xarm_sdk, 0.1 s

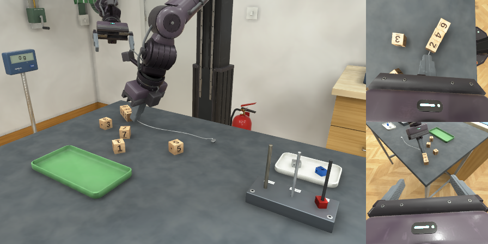R 385 -83 166, 49 69 -52, 84 -53 10, 110. L 540 182 25, 0 -48 -88, -100 1 -1, 0. Camera 1057 781 334, -71 -59 -39, -64 77 0
right.set_servo_cartesian([384.9, -83.1, 165.9, 169.7, -57.8, 66.7])
right.set_gripper_position(850)
left.set_servo_cartesian([540.4, 182.0, 24.5, -179.5, -28.5, -91.0])
left.set_gripper_position(0)

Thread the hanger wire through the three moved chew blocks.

right.set_servo_cartesian([384.9, -83.0, 165.8, 169.6, -57.8, 66.8])
left.set_servo_cartesian([539.9, 179.1, 24.7, -179.5, -28.5, -91.4])
